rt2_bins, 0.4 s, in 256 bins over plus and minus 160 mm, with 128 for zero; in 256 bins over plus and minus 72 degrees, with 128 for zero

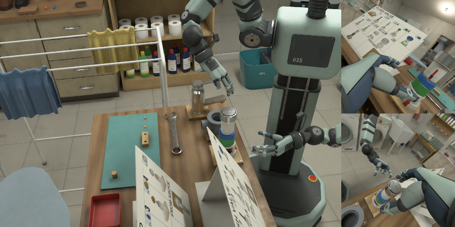R 357 -282 292, -19 18 -96, 69 73 0, 72, tips 12 -3 104, 20 82 105, 5 82 105, -8 34 56. L 417 -135 118, -11 -99 -8, -99 12 -1, 79, tips 13 6 105, 20 -85 105, 5 -85 105, -8 -34 56. Base. Camera 1326 -134 950, -74 -26 -62, -29 95 -6

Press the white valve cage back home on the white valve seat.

0 128 128 128 128 128 128 25 128 128 128 128 128 128 128 128 128 128 128 128 129 135 131 129 129 128 6 128 128 128 128 128 128 128 128 128 128 128 128 128 128 128
